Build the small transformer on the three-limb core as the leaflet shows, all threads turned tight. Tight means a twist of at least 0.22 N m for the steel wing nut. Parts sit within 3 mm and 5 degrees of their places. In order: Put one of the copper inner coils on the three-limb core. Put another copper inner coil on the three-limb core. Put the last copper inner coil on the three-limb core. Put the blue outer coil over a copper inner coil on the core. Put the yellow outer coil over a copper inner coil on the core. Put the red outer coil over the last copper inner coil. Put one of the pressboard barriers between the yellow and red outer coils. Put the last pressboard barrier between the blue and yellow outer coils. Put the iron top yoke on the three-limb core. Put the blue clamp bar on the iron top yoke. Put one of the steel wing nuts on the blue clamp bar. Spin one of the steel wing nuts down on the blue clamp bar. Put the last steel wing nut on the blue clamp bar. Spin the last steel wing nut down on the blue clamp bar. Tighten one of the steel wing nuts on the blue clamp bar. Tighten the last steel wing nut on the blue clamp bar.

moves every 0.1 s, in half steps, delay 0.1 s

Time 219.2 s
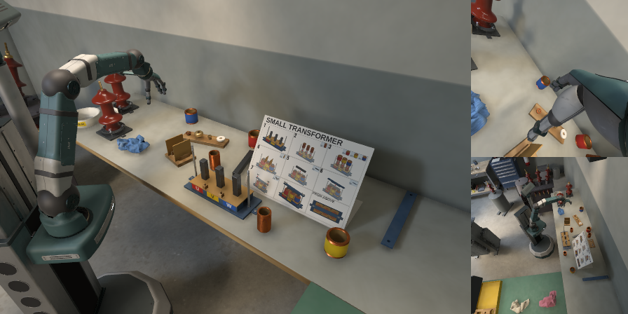C535 R404640572500600500532500595096t515488623i521606624m504606625e370582460

hold
R500496500
R500486500e500486500
R500472500e500470500
R499458499e500458500
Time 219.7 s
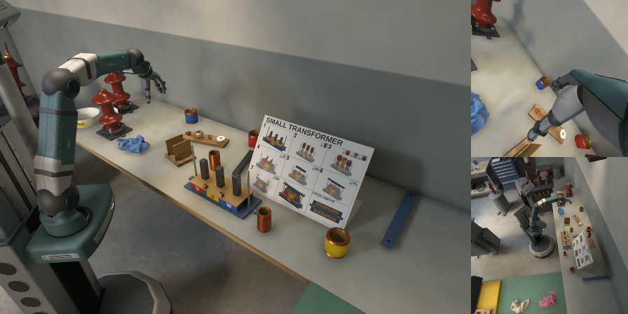C535 R404637572500600500532500595096t515488623i521606624m504606625e370579460

R499448499e500456500
R500446500e500456500
R501452499e500456500
R501454499e500456500
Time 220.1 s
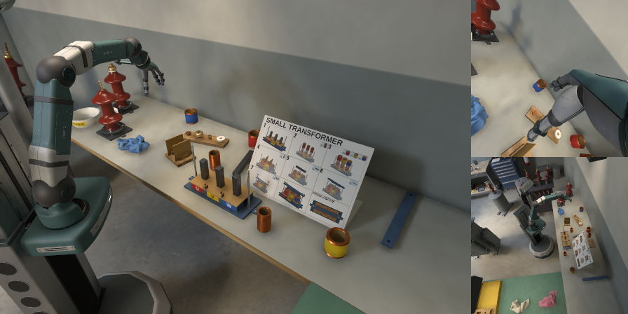C535 R404626572500600500532500595096t515488623i521606624m504606625e370570460

R500456500e500456500
R500458500e500456500
R500458500e500456500
R500456500e500456500
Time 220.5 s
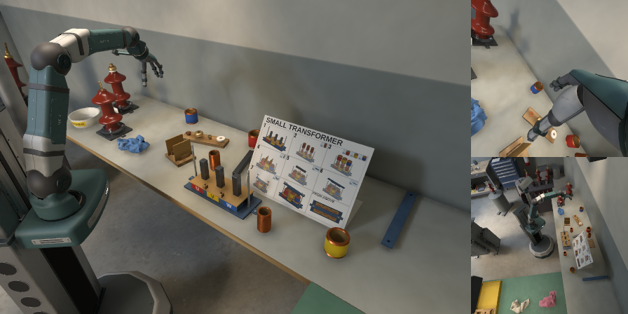C535 R404618572500600500532500595096t515488623i521606624m504606625e370563460

R500456500e500456500
R500458500e500456500
R500464500e500456500
R500478500e500466500
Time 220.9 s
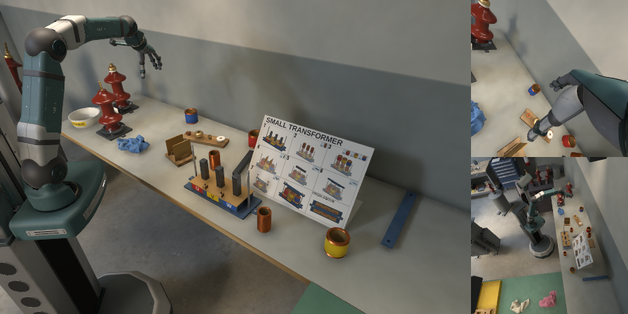C535 R404609572500600500532500595096t515488623i521606624m504606625e370554460

hold
hold
hold
hold
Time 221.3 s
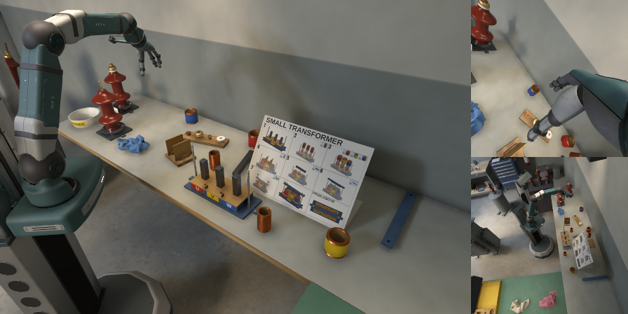C535 R404608572500600500532500595096t515488623i521606624m504606625e370549460

hold
R510510490502498496500t500509501i500491501m500491500
R522524479500494492500t500512501i500488501m500488500
R538540464502490484500t500512501i500486501m500488500
R550554454502488479500t500512500i500489500m500488500
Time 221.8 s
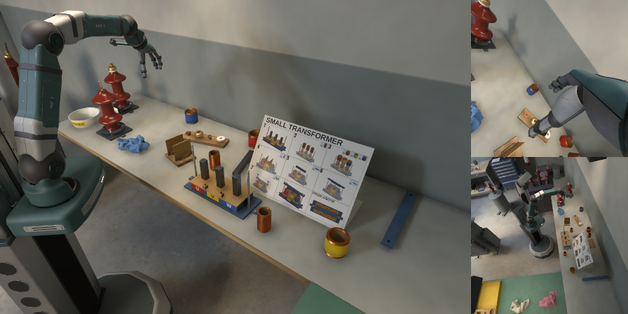C535 R407611570504600500529498596084t515497624i521595626m504597625e370548457

R557564444502486476500t500504500i500498500m500499500
R557566441501486475500t500515500i500492500m500495500
R556568440499486473500t500504500i500499500m500499500
R554570438499486473500t501514500i500491500m500493500
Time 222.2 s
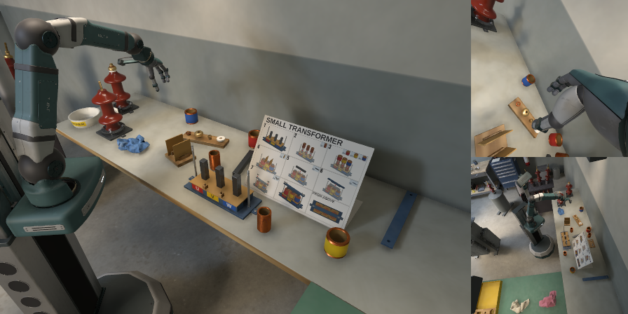C535 R419624559521598503519493598065t515509625i521587626m504591625e371546451

R553570437498486472500t500497500i500501500m500497500
R550570437498486472500t500496500
R547570434497488470500
R546572432495488469500
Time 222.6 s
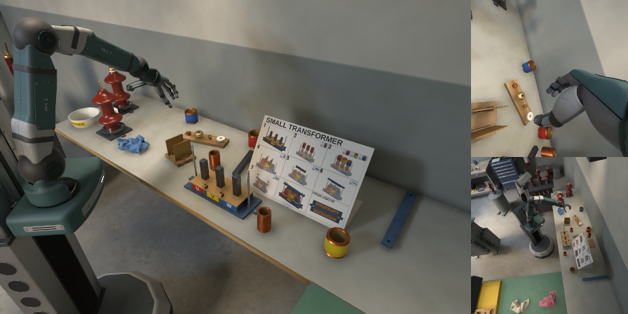C535 R428637548538592505509491599060t515511625i521585626m504586625e372545449

R543572432494488470500
R542572431494490470500
R539572431493490469500
R533568433491490470500
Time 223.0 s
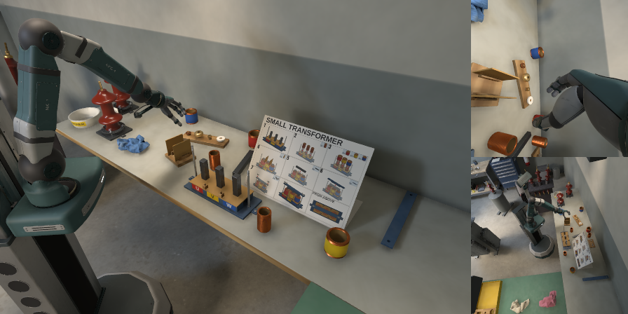C535 R439654532559581506498494600064t515508625i521586626m504587625e377547451

R526554446492494477500
R520538462496496484500
R511520479497498491500
hold
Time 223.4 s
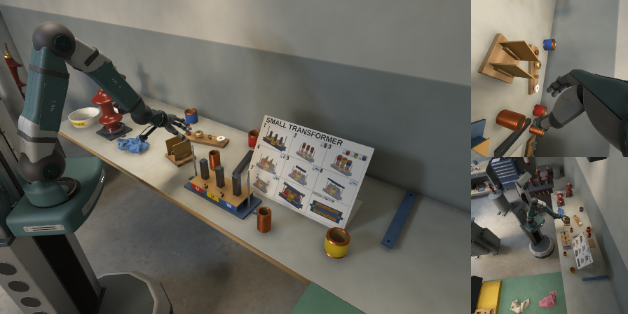C535 R443663523570572506493499600064t515508625i521586626m504587625e381549453

hold
hold
hold
R511510500500502500500
R525524501500504500500
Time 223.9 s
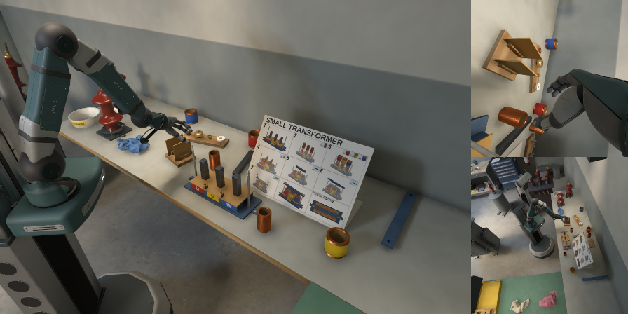C535 R444664522570571505493500600064t515508625i521586626m504587625e383550454

R544544503500508500500
R558558500500510500500
R566568501500510500500
R566568501500510500500
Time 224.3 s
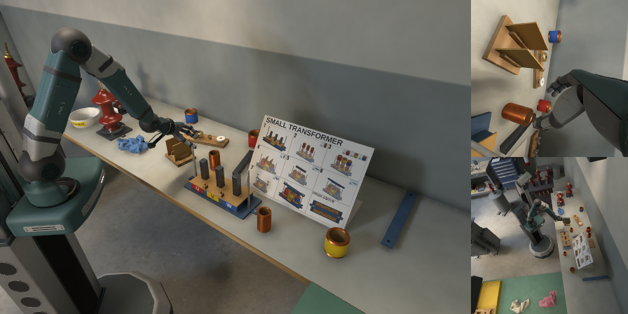C535 R452672522570571502497500600064t515508625i521586626m504587625e390555460

R564564501500508500500
R557558499501508499500
R542542499501506499500
R528528498500504500500
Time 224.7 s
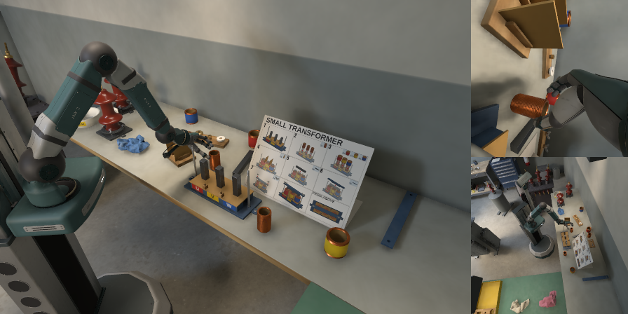C535 R465685522570571497504500600064t515508625i521586626m504587625e402567467

R514512500
hold
hold
R499498499
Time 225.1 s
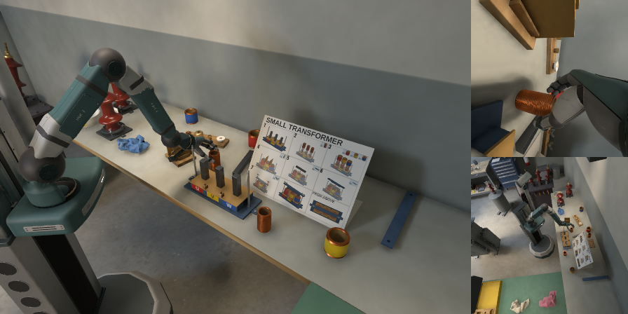C535 R469689522570571496506500600064t515508625i521586626m504587625e405570468

Rt500504500i500496500m500495500
hold
Rm500495500
Rt500504500i500496500m500495500
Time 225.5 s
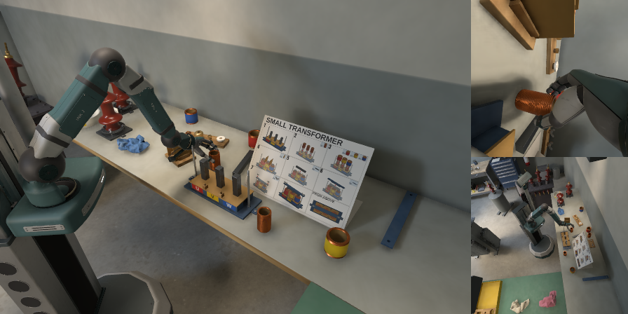C535 R469689522570571496506500600057t515511625i521583626m504582625e405570468

Rt500504500i500496500m500495500
Ri500496500m500495500
Rt500504500i500495500m500495500
Rt500504500i500495500m500495500
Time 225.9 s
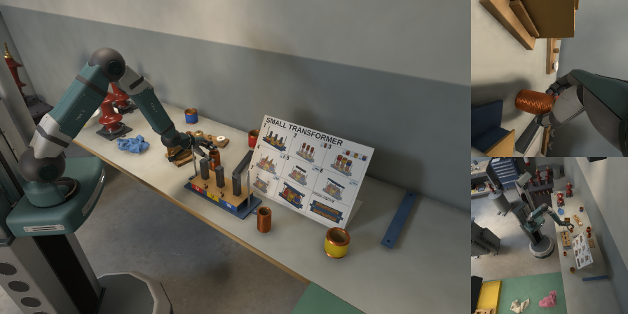C535 R469689522570571496506500600049t515514625i521579626m504577625e405570468

Rt500504500i500494500m500495500
Rt500499500i500494500m500500499
Rt500504499i500497499m500498499
Rt500510499i500495499m500497499
Rt501516498i500493498m500495499
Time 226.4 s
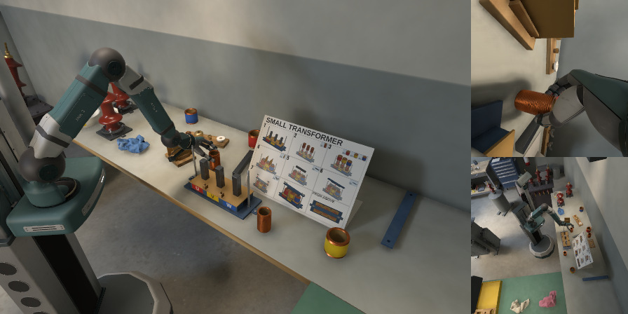C535 R469689522570571496506500600046t515514625i521574626m504575625e405570468

hold
Ri500491499m500494499
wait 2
R500482500i499491498m500495499
R503460497
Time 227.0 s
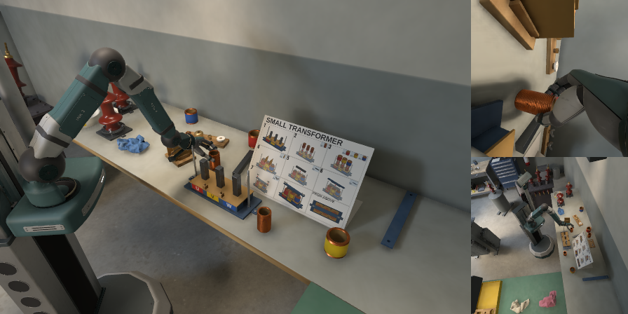C535 R469689522570571496506500600043t516516625i522574626m504574625e405570468

R512434486500504500500
R521416472500506500500
R531408457500510500500
R538410447500512500500
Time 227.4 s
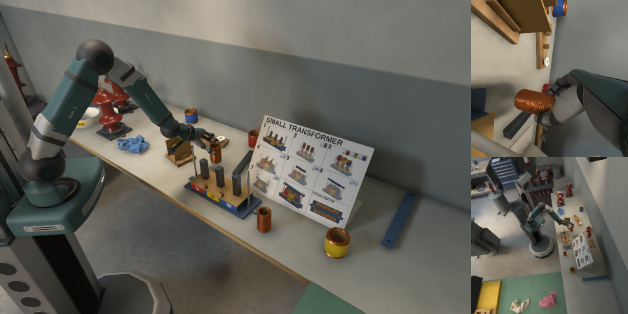C535 R473673517570571493510500600043t517516625i521574625m504573625e399560459

R545416436500516500500t499515498
R546422429500516500500
R549430424500518500500
R549436418500518500500
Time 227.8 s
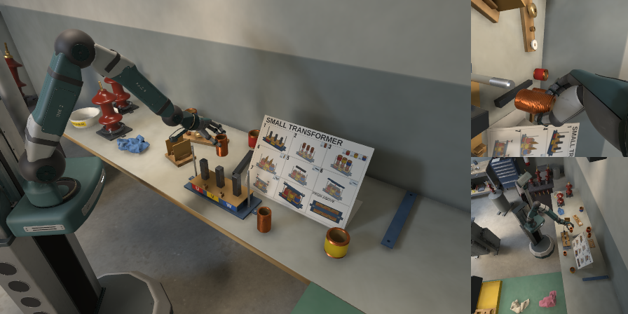C535 R480659505569571486519500598043t516516625i521574625m504573625e394553451

R551442414499518499500
R548444411499520499500
R545446408500520500500
R541448407500520500500t498514498
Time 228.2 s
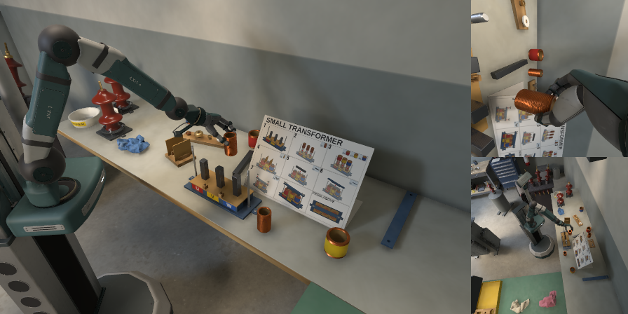C535 R491646486566571476534500594043t516516625i521574625m504574625e390548440

R538448406500520500500
R534450408499518499500
R525460424499516499500
R517472445500512500500
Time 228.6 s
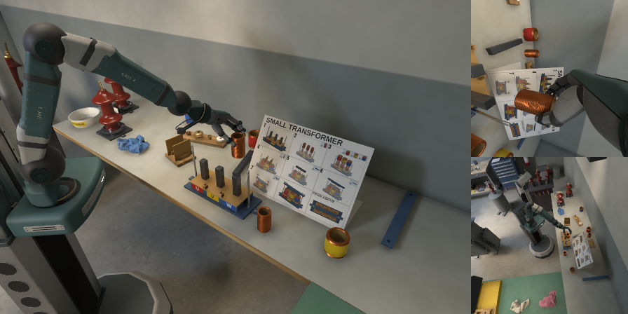C535 R497637469563571468545500589043t515516625i521574625m504574625e387546435

R508484471
hold
hold
hold
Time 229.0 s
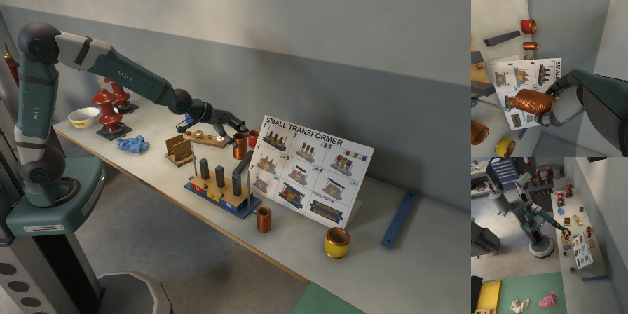C535 R498635464561571466548500588043t515516625i521574625m504574626e385545433

hold
R496516498
R487536498500500503500
R480562499500500506500
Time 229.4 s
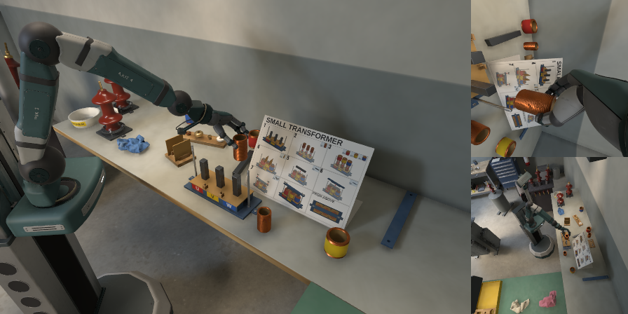C535 R498638464561572466548501588043t515516625i521574625m504574626e387546433

R477574499500500506500
R483570499500500506500
R492550500
R497526500
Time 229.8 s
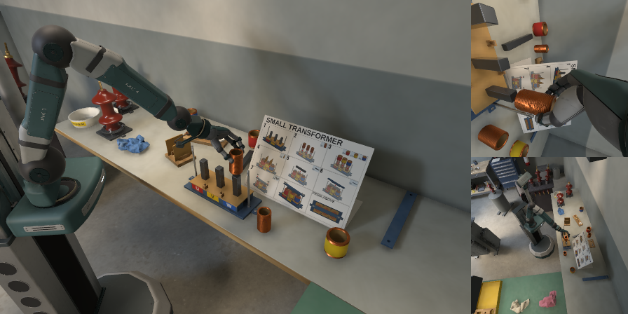C535 R494651464558574466548502588043t515516625i521574625m504574626e391548435

hold
hold
hold
hold
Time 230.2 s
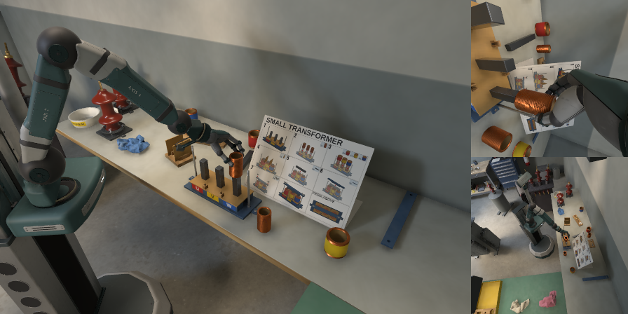C535 R494654464558574466548503588043t515516625i521574625m504574626e393549435

hold
hold
R499504501499498496500
R497512503497496494500
R497522503
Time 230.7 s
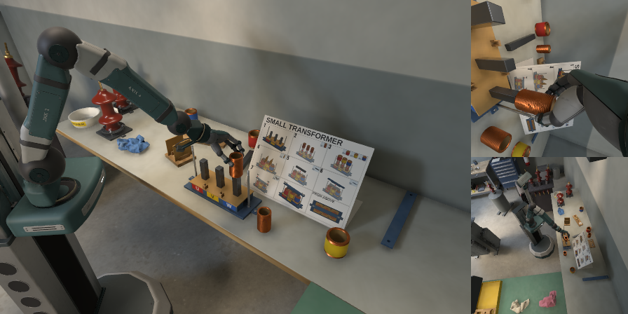C535 R494655464560572466547502588043t515516625i521574625m504574626e394549436

R499528501
R499538499
R499548499
R499558499
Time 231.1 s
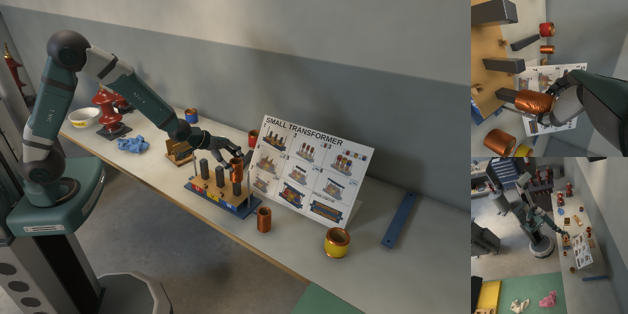C535 R494663464561572466547502588043t515516625i521574625m504574626e399552438

R499562501
R499556501
R497546500
R499534499
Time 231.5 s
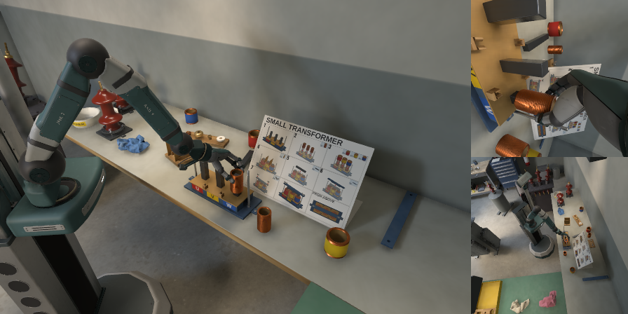C535 R494675464561572466547502588043t515516625i521574625m504574626e407558440

R499524499
R500510500
hold
hold
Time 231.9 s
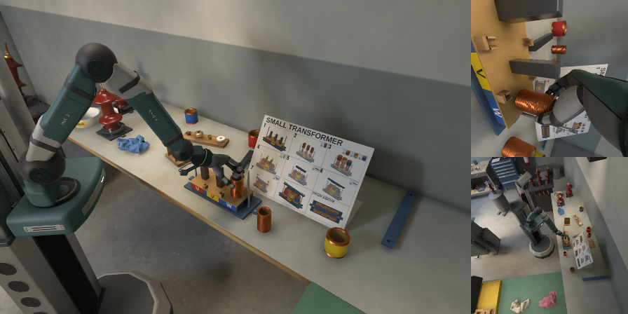C535 R494678464561572466547502588043t515516625i521574625m504574626e410560441

R500500500t500511498i500494499m501496499
Rt500504500i500498500m500499500
Rt500499500i500501500m500501500
Rt500497500i500503500m500504500
Rt500496500i500505500m500506500
Rt500492500i500510500m500510500
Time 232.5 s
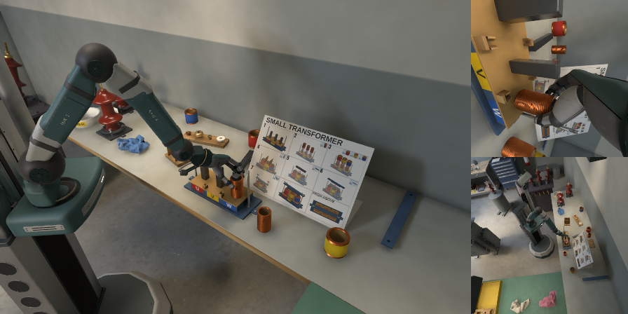C535 R494678464561572466547502588048t515513625i521576625m504576626e410560441

Rt500494500i500508500
Rt500498500i500505500
hold
hold
R500480500
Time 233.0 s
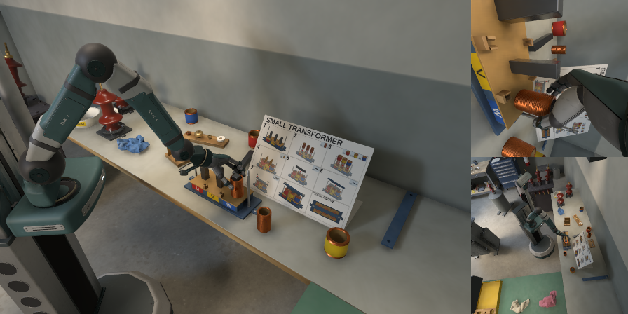C535 R494678464561572466547502588061t515508625i521584626m504585626e410560441

R499458499
R502438493507508502500
R506432486515516505500
R509444480522522506500
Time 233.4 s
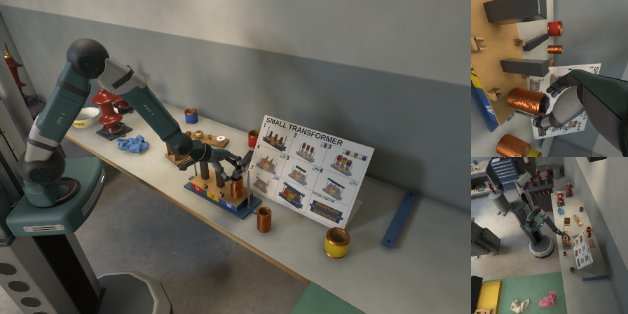C535 R494669464559573467550500587061t515509625i521584626m504585626e403554438

R509462475525526506500t500499500i500502500m500502500
R509472472527528505500
R512472472527528505500
R511474471527528505500
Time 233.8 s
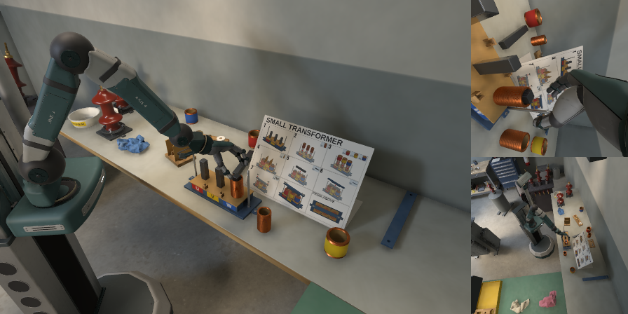C535 R496661459550582471565487575063t515508625i521586626m504586626e399551435

R509474472527528505500
R509474472528528504500
R509474472528528504500
R509476472528526504500
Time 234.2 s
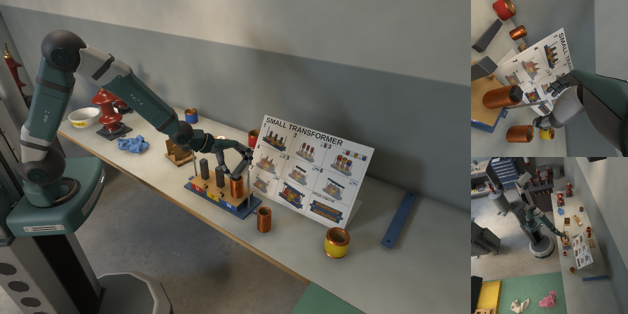C535 R497656454543588478577477560064t515508625i521586626m504586626e397550432

R511480471528526504500
R511484471528526504500
R508486471528526504500
R508488471528526504500
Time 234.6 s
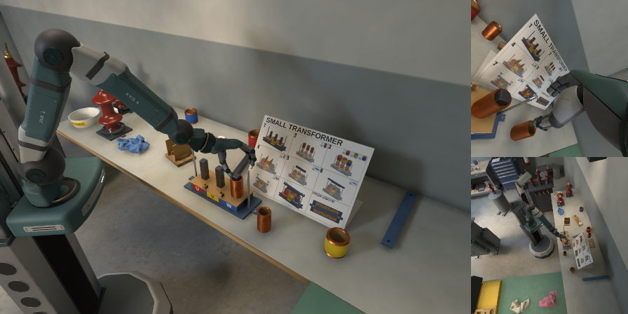C535 R499652449537592489587470538064t515508625i521586626m504586626e395549430

R507492469528526501500
R507496469528526501500
R505500470528526501500
R507504469530526502500
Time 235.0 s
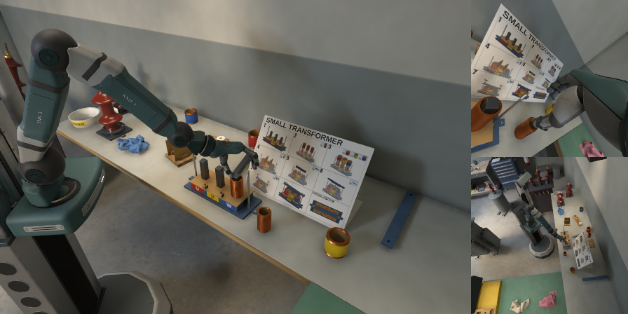C535 R500651443534594503593465511064t515508625i521586626m504586626e395549427

R507508469528526501500
R507512469530526500500
R504516469530526500500
R502520470530526500500
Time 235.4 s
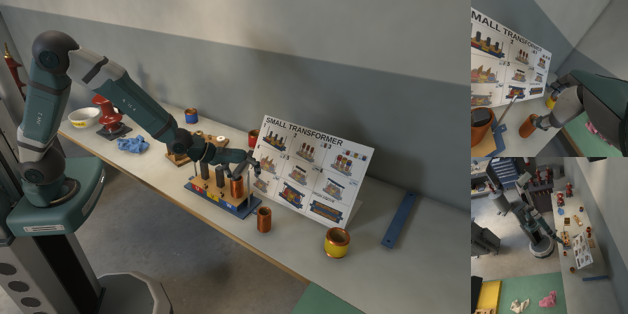C535 R502652438535592515593466489064t515508625i521586626m504586626e396549426

R504522469530526500500
R504524469530524500500
R502530468528524498500
R502532468528524498500
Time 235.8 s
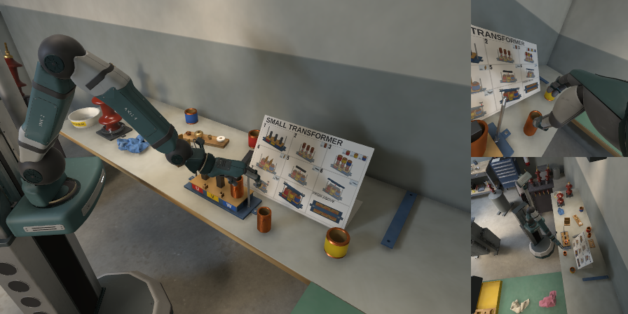C535 R502656433540587528589471465064t515508625i521586626m504586626e400551424

R502536470531524498500
R502536470531524498500
R501536469530524497500
R502536468530524497500
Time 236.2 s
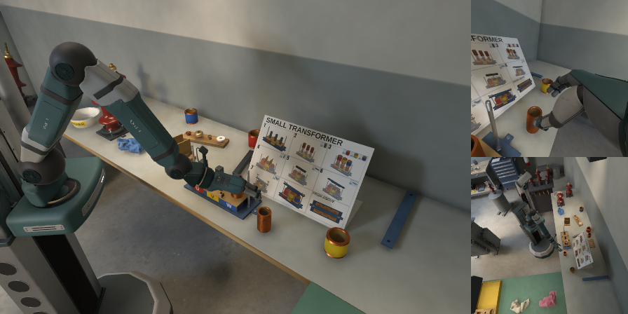C535 R503663428547580538581479445064t515508625i521586626m504586626e406555422

R501538469530524497500
R502538470531524495500
R500536470530524497500
R501528475524518497500
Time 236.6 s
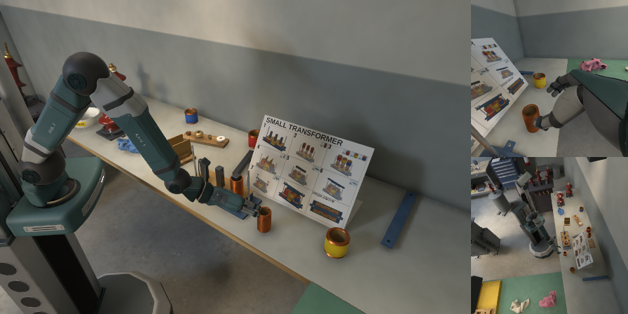C535 R504671421557567547568493427064t515508625i521586626m504586626e415562419

R501518483516512496500
R500510492507506499500
hold
hold
